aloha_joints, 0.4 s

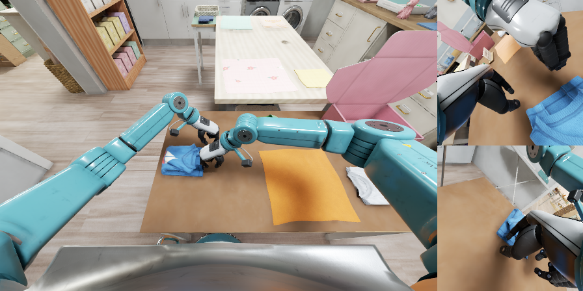R joints 74 24 -92 99 79 -46 -19, 401 27 862, 0 1 -100, 0 100 1, 11, tips 15 28 125, 15 65 125, 6 43 74. L joints 55 15 -48 72 73 -76 -53, 512 36 863, 0 -1 -100, 0 100 -1, 8, tips 15 -30 124, 15 -63 125, 7 -43 74. Torso joints 319. Base. Head 0 54. Camera 137 0 1364, 58 0 -81, 0 -100 0
[0.963, 0.263, -0.846, 1.262, 1.267, -1.323, -0.931, 0.09, 0.015, -0.030, 0.124, 0.015, -0.063, 0.125, 0.007, -0.043, 0.074, 1.290, 0.427, -1.608, 1.727, 1.372, -0.804, -0.325, 0.11, 0.015, 0.028, 0.125, 0.015, 0.065, 0.125, 0.006, 0.043, 0.074, 0.319, 0.000, 0.000, 0.000, -0.002, 0.949]

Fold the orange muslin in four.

[0.964, 0.261, -0.848, 1.263, 1.264, -1.323, -0.928, 0.09, 0.015, -0.030, 0.124, 0.015, -0.063, 0.125, 0.007, -0.043, 0.074, 1.288, 0.432, -1.607, 1.730, 1.374, -0.803, -0.328, 0.11, 0.015, 0.029, 0.125, 0.015, 0.066, 0.126, 0.006, 0.043, 0.075, 0.319, -0.004, -0.041, -0.003, -0.002, 0.949]
